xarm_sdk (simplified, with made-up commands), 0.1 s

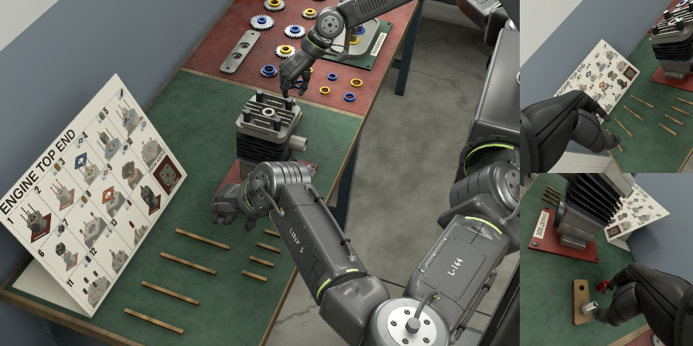R 553 -282 886, 0 0 -100, 64 77 0, 15, tips 12 20 104, 13 59 105, 5 37 62, -8 34 55, -18 33 50. L 453 287 1072, 0 0 -100, -96 26 0, 14, tips 13 -20 105, 13 -58 106, 5 -36 62, -8 -34 56, -18 -33 50. Base. Camera 150 930 1954, 26 -63 -73, -92 -38 1
right.set_servo_cartesian([553.2, -281.7, 885.9, 179.9, 0.3, 140.3])
right.set_gripper_position(157)
right.move_thumb(12.5, 20.1, 104.3)
right.move_index(12.8, 58.6, 105.3)
right.move_middle(5.5, 36.5, 62.5)
right.move_ring(-8.0, 33.7, 55.2)
right.move_little(-18.0, 33.0, 50.0)
left.set_servo_cartesian([452.8, 286.9, 1071.8, 180.0, 0.0, -105.2])
left.set_gripper_position(150)
left.move_thumb(12.9, -20.5, 104.6)
left.move_index(12.9, -58.1, 105.7)
left.move_middle(5.2, -36.5, 61.9)
left.move_ring(-8.4, -34.0, 55.7)
left.move_little(-17.6, -33.2, 50.2)
base.move(0.0, 0.0, 0.0)

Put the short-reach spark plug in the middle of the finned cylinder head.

right.set_servo_cartesian([552.6, -281.5, 869.4, 180.0, 0.5, 140.6])
right.set_gripper_position(152)
right.move_thumb(12.5, 20.3, 105.0)
right.move_index(12.7, 58.6, 105.5)
right.move_middle(5.4, 36.7, 62.2)
right.move_little(-17.9, 32.9, 50.1)
left.set_servo_cartesian([452.9, 286.9, 1071.8, 180.0, 0.0, -105.2])
left.set_gripper_position(149)
left.move_thumb(13.3, -20.7, 104.6)
left.move_index(12.8, -57.9, 105.7)
left.move_middle(5.1, -35.8, 61.5)
left.move_ring(-8.4, -34.0, 55.1)
left.move_little(-17.4, -33.2, 50.3)
base.move(0.0, -0.1, 0.0)
